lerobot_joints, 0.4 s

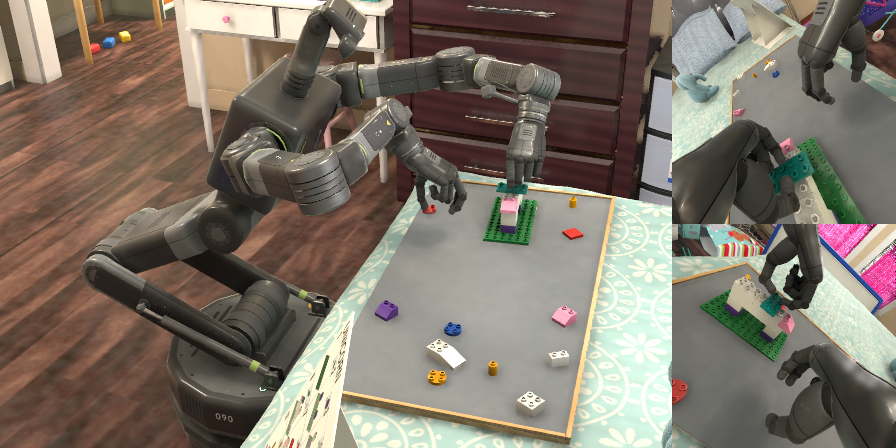R joints 136 43 -94 131 72 -83 85, 502 -104 94, 0 1 -100, 100 9 0, 44, tips 15 17 125, 23 76 125, 6 76 125, -10 40 66, -21 39 59. L joints 123 16 -85 62 121 -75 -41, 641 -8 111, -8 0 -100, -4 100 0, 8, tips 17 -29 106, 18 -61 108, 6 -43 74, -10 -40 66, -21 -39 59. Torso joints 49. Base. Camera 906 -1732 1000, -32 81 -49, 94 34 -5
{"right_j1.pos": 136.1, "right_j2.pos": 42.9, "right_j3.pos": -94.0, "right_j4.pos": 130.9, "right_j5.pos": 72.2, "right_j6.pos": -82.8, "right_j7.pos": 85.2, "right_grip.pos": 45, "right_thumb_x.pos": 14.6, "right_thumb_y.pos": 17.1, "right_thumb_z.pos": 124.5, "right_index_x.pos": 23.5, "right_index_y.pos": 75.9, "right_index_z.pos": 125.1, "right_middle_x.pos": 6.2, "right_middle_y.pos": 75.7, "right_middle_z.pos": 125.3, "right_ring_x.pos": -9.8, "right_ring_y.pos": 40.2, "right_ring_z.pos": 66.0, "right_little_x.pos": -21.4, "right_little_y.pos": 39.0, "right_little_z.pos": 59.3, "left_j1.pos": 122.7, "left_j2.pos": 16.4, "left_j3.pos": -84.9, "left_j4.pos": 61.6, "left_j5.pos": 121.2, "left_j6.pos": -75.2, "left_j7.pos": -41.3, "left_grip.pos": 8, "left_thumb_x.pos": 17.4, "left_thumb_y.pos": -29.1, "left_thumb_z.pos": 106.4, "left_index_x.pos": 18.2, "left_index_y.pos": -61.0, "left_index_z.pos": 107.9, "left_middle_x.pos": 6.2, "left_middle_y.pos": -43.4, "left_middle_z.pos": 74.1, "left_ring_x.pos": -10.3, "left_ring_y.pos": -40.0, "left_ring_z.pos": 65.6, "left_little_x.pos": -20.9, "left_little_y.pos": -38.8, "left_little_z.pos": 59.4, "t1.pos": 49.0, "forward.pos": 0.0, "left.pos": 0.0, "turn_left.pos": 0.0}

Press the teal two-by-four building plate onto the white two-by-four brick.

{"right_j1.pos": 135.9, "right_j2.pos": 42.9, "right_j3.pos": -94.2, "right_j4.pos": 130.9, "right_j5.pos": 72.0, "right_j6.pos": -82.7, "right_j7.pos": 85.2, "right_grip.pos": 45, "right_thumb_x.pos": 14.6, "right_thumb_y.pos": 17.2, "right_thumb_z.pos": 124.5, "right_index_x.pos": 23.4, "right_index_y.pos": 76.1, "right_index_z.pos": 125.1, "right_middle_x.pos": 5.8, "right_middle_y.pos": 75.6, "right_middle_z.pos": 125.3, "right_ring_x.pos": -9.9, "right_ring_y.pos": 39.9, "right_ring_z.pos": 65.9, "right_little_x.pos": -21.1, "right_little_y.pos": 39.0, "right_little_z.pos": 59.3, "left_j1.pos": 122.0, "left_j2.pos": 16.9, "left_j3.pos": -86.7, "left_j4.pos": 62.7, "left_j5.pos": 121.8, "left_j6.pos": -73.2, "left_j7.pos": -42.0, "left_grip.pos": 4, "left_thumb_x.pos": 17.4, "left_thumb_y.pos": -33.2, "left_thumb_z.pos": 106.6, "left_index_x.pos": 18.1, "left_index_y.pos": -60.0, "left_index_z.pos": 108.1, "left_middle_x.pos": 6.3, "left_middle_y.pos": -44.4, "left_middle_z.pos": 74.3, "left_ring_x.pos": -10.3, "left_ring_y.pos": -40.8, "left_ring_z.pos": 65.8, "left_little_x.pos": -20.5, "left_little_y.pos": -38.8, "left_little_z.pos": 59.7, "t1.pos": 49.5, "forward.pos": -0.1, "left.pos": 0.1, "turn_left.pos": 0.0}
